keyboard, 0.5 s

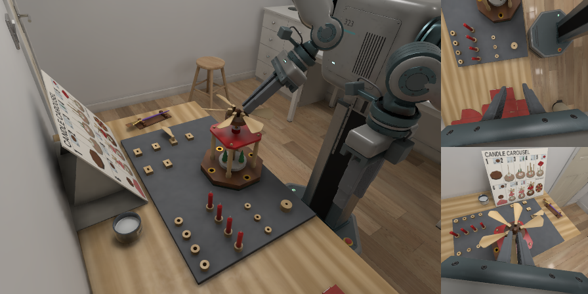R 99 376 662, -63 78 -2, -4 -1 100, 13. L 283 398 366, 0 100 -1, 85 1 53, 45. Base. Camera 622, 4 62 78, 100 -6 0

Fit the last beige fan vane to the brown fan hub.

R> a45 r18 w14 q10
